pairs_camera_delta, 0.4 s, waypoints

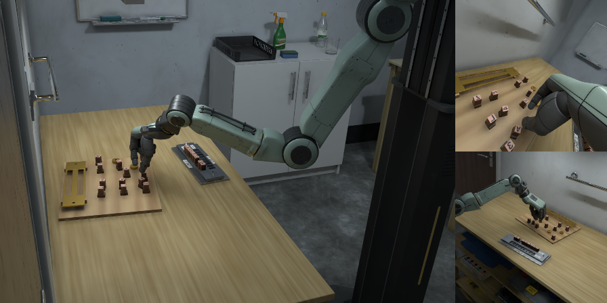R -268 38 1507, -24 88 40, -59 -46 66, 10, tips 20 36 149, 21 77 150, 8 52 89, -13 49 80. Base. Camera 774, 4 -90 -43

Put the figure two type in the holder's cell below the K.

position x=-73 y=+15 z=-32 rotation rx=-1.4 ry=+22.0 rz=+15.1 thumb thumb_x=+0 thumb_y=+0 thumb_z=+0 index index_x=+0 index_y=+0 index_z=+0 middle middle_x=+0 middle_y=+0 middle_z=+0 ring ring_x=+0 ring_y=+0 ring_z=+0 | base forward=+0 left=+0 turn_left=+0.0
